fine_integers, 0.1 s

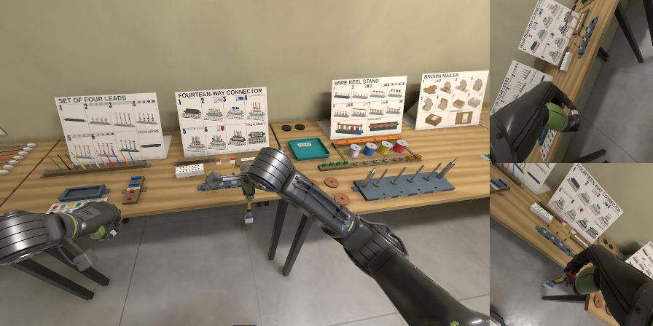R 449 -11 992, 0 -1 -100, 98 18 -1, 3, tips 14 36 124, 23 55 125, 6 54 126, -10 43 56, -22 42 51. L 365 360 934, 10 22 -97, -93 38 -1, 0, tips 15 -36 124, 16 -57 126, 7 -45 64, -10 -42 58, -22 -41 52. Base. Head 0 43. Camera 105 2 1434, 73 0 -68, 0 -100 0
44942,-1072,99171,20067,24125,-180,335,1432,3579,12450,2324,5456,12526,602,5373,12553,-991,4305,5611,-2198,4227,5083,36516,36046,93417,-16375,24291,1923,36,1545,-3562,12446,1640,-5718,12636,655,-4478,6411,-1035,-4192,5753,-2159,-4127,5241,0,0,0,-9,7512

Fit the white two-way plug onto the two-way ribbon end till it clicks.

44936,-1072,99173,20070,24129,-172,0,1575,4961,11965,2214,4897,12318,583,4583,12135,-1007,4287,5602,-2164,4228,5073,37242,35653,94186,-15690,24657,1941,55,1601,-4456,12161,1703,-4795,12285,652,-4480,6403,-1054,-4214,5726,-2077,-4037,5304,1,-13,4,14,7516
